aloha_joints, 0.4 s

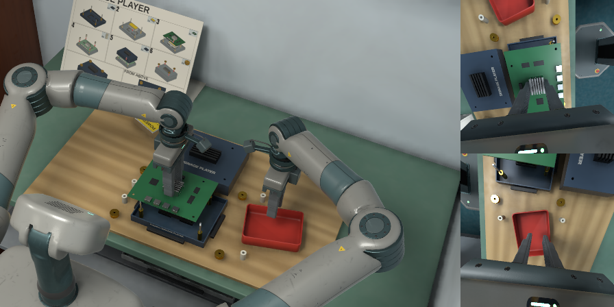R joints 112 39 -108 98 -74 84 -36, 621 -230 894, 0 0 -100, 100 2 0, 29. L joints 104 20 -91 101 -76 91 -7, 558 23 912, 0 0 -100, -100 -2 0, 36. Torso joints 542. Base. Camera -455 -482 2214, 65 23 -72, 40 -91 7
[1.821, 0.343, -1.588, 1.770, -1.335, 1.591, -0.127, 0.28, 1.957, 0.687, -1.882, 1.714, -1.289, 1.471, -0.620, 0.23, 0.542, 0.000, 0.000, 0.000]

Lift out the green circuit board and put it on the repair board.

[1.841, 0.603, -1.597, 1.894, -1.325, 1.622, -0.261, 0.19, 1.957, 0.686, -1.882, 1.713, -1.288, 1.471, -0.620, 0.23, 0.542, 0.000, 0.000, 0.000]
